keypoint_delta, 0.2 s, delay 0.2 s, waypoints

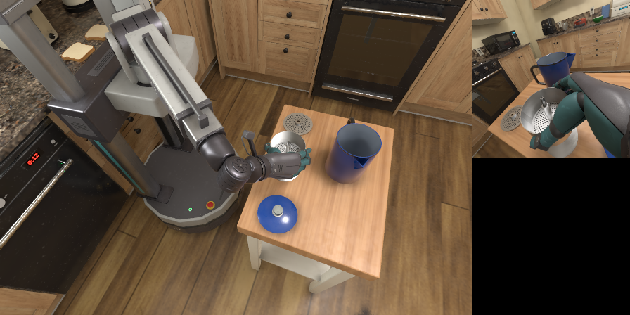R 106 629 422, 21 59 78, 96 0 -26, 93, tips 15 -13 121, 22 105 119, 4 100 123, -13 97 120, -28 94 102. Camera 1550, -6 84 54, 100 8 0

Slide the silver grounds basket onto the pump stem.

R500496499t500495496i500507497m500506500r500506500l500506497
